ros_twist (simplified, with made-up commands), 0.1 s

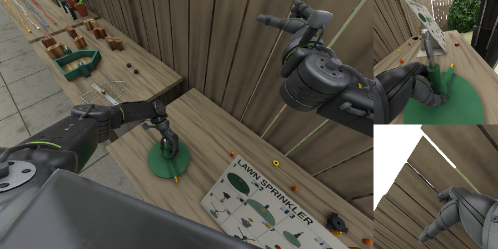R 567 -33 600, 68 73 1, 73 -68 5, 81, tips 13 -10 103, 18 89 104, 3 90 105, -11 90 102, -24 88 86. L 394 210 63, -51 4 -86, 8 100 0, 31, tips 13 -17 104, 20 -60 106, 5 -61 105, -9 -35 47, -18 -35 43. Base. Camera 121 24 769, 52 18 -83, 33 -94 0

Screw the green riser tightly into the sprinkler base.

right_twist: {linear: {x: 0.000, y: 0.000, z: 0.000}, angular: {x: 0.00, y: 0.00, z: 0.00}}
right_gripper: {position: 0.081}
right_thumb: {thumb_x: 0.000, thumb_y: 0.000, thumb_z: 0.000}
right_index: {index_x: 0.000, index_y: 0.000, index_z: 0.000}
right_middle: {middle_x: 0.000, middle_y: 0.000, middle_z: 0.000}
right_ring: {ring_x: 0.000, ring_y: 0.000, ring_z: 0.000}
right_little: {little_x: 0.000, little_y: 0.000, little_z: 0.000}
left_twist: {linear: {x: 0.000, y: -0.001, z: -0.010}, angular: {x: -0.02, y: 0.01, z: 0.09}}
left_gripper: {position: 0.030}
left_thumb: {thumb_x: 0.000, thumb_y: 0.041, thumb_z: 0.000}
left_index: {index_x: 0.000, index_y: -0.022, index_z: -0.001}
left_middle: {middle_x: 0.000, middle_y: -0.021, middle_z: 0.000}
left_ring: {ring_x: 0.000, ring_y: 0.000, ring_z: 0.000}
left_little: {little_x: 0.000, little_y: 0.000, little_z: 0.000}
cmd_vel: {linear: {x: 0.000, y: 0.000}, angular: {z: 0.00}}
